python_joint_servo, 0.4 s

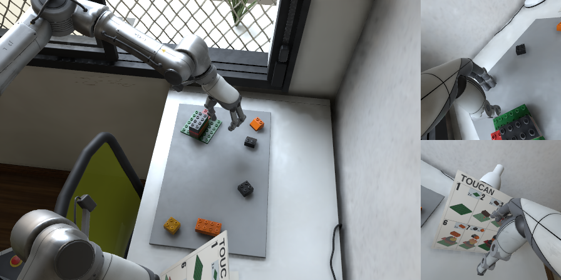R joints 98 27 -62 88 -116 95 -103, 601 99 1030, 0 0 -100, 100 0 0, 104, tips 9 -10 133, 25 112 135, 7 113 135, -11 113 131. L joints 44 99 -61 93 104 -35 -3, 583 651 863, 0 -1 -100, -99 12 0, 43, tips 14 -21 134, 25 -80 136, 7 -80 135, -11 -43 71. Torso joints 607. Base. Camera 773 -36 1764, -18 55 -81, 94 33 1
right.servo_j([1.718, 0.477, -1.085, 1.528, -2.029, 1.664, -1.804])
right.gripper.move(0.104)
right.move_thumb(0.009, -0.010, 0.133)
right.move_index(0.025, 0.112, 0.135)
right.move_middle(0.007, 0.113, 0.135)
right.move_ring(-0.011, 0.113, 0.131)
left.servo_j([0.775, 1.736, -1.060, 1.622, 1.810, -0.610, -0.056])
left.gripper.move(0.043)
left.move_thumb(0.014, -0.021, 0.134)
left.move_index(0.025, -0.080, 0.136)
left.move_middle(0.007, -0.080, 0.135)
left.move_ring(-0.011, -0.043, 0.071)
torso.move(0.607)
base.move(0.000, 0.000, 0.000)

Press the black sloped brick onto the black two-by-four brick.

right.servo_j([1.719, 0.478, -1.085, 1.533, -2.028, 1.667, -1.800])
left.servo_j([0.892, 1.477, -1.063, 1.331, 1.666, -0.712, 0.000])
